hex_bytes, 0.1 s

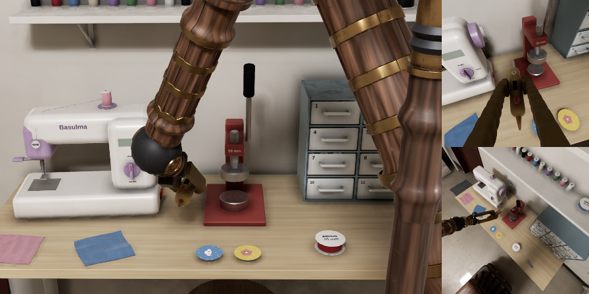R -87 625 1255, 12 61 78, 99 1 -15, 33. Camera 771, 0 39 92, 100 1 0

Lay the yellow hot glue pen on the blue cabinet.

84A8BF71E7E37FD816D52
